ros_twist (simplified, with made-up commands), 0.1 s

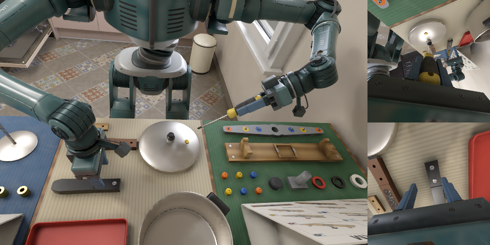R 455 -123 60, 0 9 -100, 100 0 0, 56. L 333 254 192, 0 -76 -65, 85 -34 41, 31. Base. Camera 725 3 584, -64 16 -75, 8 99 13

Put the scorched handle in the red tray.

right_twist: {linear: {x: -0.173, y: 0.053, z: 0.000}, angular: {x: 1.04, y: 0.06, z: 0.00}}
right_gripper: {position: 0.056}
left_twist: {linear: {x: 0.000, y: 0.000, z: 0.000}, angular: {x: 0.00, y: 0.00, z: 0.00}}
left_gripper: {position: 0.000}
cmd_vel: {linear: {x: 0.000, y: 0.000}, angular: {z: 0.00}}
